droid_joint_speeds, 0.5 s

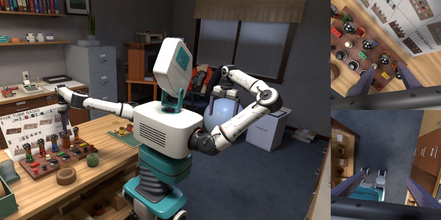R joints 148 36 -108 103 -42 98 -117, 340 -150 406, 0 0 -100, 0 -100 0, 128. L joints 72 142 -90 65 -73 86 -115, -129 745 187, 0 0 -100, 60 80 0, 69. Torso joints 384. Base. Camera -739 -625 884, 72 59 -37, 65 -76 5

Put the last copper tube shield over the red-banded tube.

[0.00, 0.00, 0.00, 0.00, 0.00, 0.00, 0.00, 0.00, -0.17, 0.05, 0.24, 0.72, 0.04, -0.06, 0.70, 0.46, -0.001, 0.000, 0.000, 0.000]
